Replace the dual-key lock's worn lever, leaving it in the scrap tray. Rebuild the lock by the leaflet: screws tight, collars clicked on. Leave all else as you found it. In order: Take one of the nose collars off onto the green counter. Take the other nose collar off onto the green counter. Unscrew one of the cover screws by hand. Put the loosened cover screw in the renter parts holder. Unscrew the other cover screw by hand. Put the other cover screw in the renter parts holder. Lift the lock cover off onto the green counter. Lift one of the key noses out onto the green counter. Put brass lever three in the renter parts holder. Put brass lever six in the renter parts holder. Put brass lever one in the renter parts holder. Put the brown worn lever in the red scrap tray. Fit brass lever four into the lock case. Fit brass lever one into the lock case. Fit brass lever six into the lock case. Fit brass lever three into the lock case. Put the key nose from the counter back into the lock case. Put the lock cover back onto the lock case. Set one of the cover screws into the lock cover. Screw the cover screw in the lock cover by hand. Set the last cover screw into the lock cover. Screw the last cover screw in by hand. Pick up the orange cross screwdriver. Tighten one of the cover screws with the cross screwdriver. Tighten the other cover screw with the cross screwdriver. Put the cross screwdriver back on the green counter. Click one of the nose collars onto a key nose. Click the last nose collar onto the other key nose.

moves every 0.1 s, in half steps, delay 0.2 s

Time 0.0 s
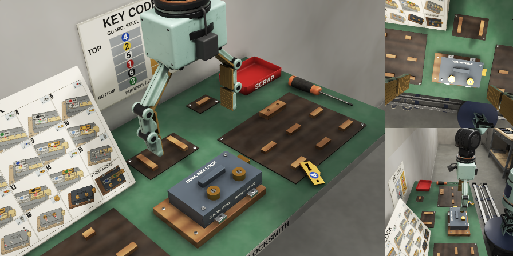C536 R490633427500600500573500569176e575467413

hold
B500498504
B500492515
B500484529
B500476543
B499469555
B497463566
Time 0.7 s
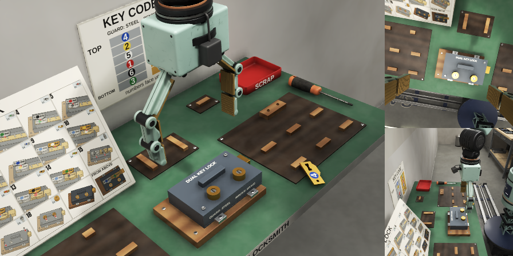C536 R492633417500600500567500574176e578468410

B495459573
B492457576
B490458576
B489460573
B488465567
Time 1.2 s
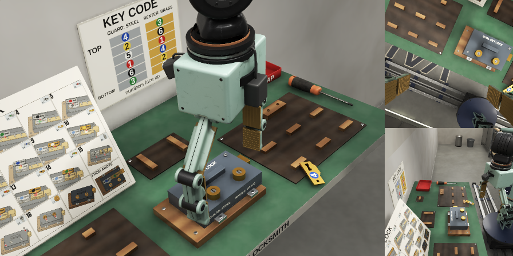C536 R506633386501600501548499588176e589468399

B487471558
B489477547
B492483534
B495491519
hold
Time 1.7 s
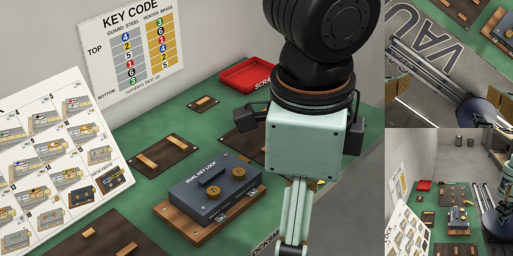C536 R528633358499600501528499596176e608467388

hold
hold
hold
hold
hold
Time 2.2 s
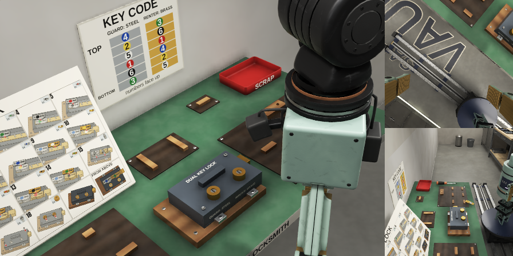C536 R531633356500600500526500596176e610467387

R496500521500504500460
R489500546500508500460
R483500576500514500460
R479500597500518500460
R476500609500522500460
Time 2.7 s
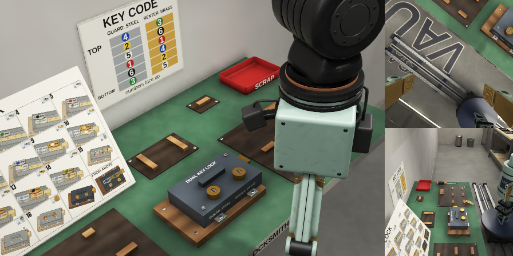C536 R529633364500600500532500595147e609467392

R474498610500522500460
R474500610502520500460
R475500612504520502460
R474500610504520502460
R474498608502520500467
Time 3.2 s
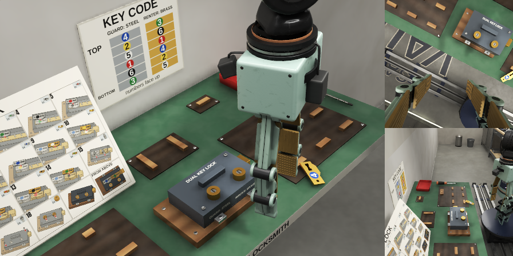C536 R523633390501600499547501588082e607466405

R474500610502522500500
R476502609504522500500
R476504607504520502500
R474512606504520502500
R478536589504518502500
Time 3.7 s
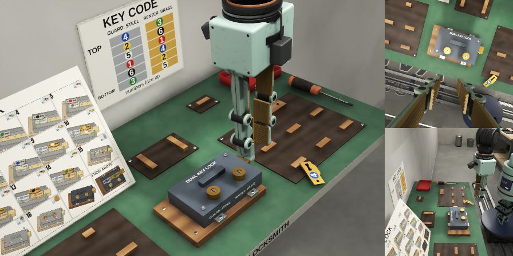C536 R517633419501600498564501577042e603468421

R484560568504514502500
R489586542
R496600521
R498594504
R500574498502500502500
